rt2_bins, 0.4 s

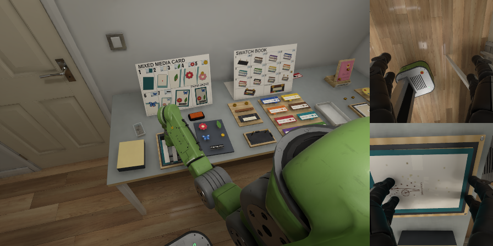R 518 -181 831, -2 0 -100, -97 25 2, 120, tips 18 -68 147, 18 68 146, -18 68 146, -18 -68 147. L 364 511 985, 8 3 -100, 93 -37 6, 126, tips 18 74 147, 18 -74 147, -18 -74 147, -18 74 147. Base. Head -27 51. Camera 101 -33 1583, 56 -29 -78, -45 -89 0

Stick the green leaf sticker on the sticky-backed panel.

0 128 128 127 130 132 128 12 128 128 128 128 128 128 128 128 128 128 128 128 128 128 128 128 128 128 0 128 128 128 128 128 128 128 128 128 128 128 128 128 128 128 128 128
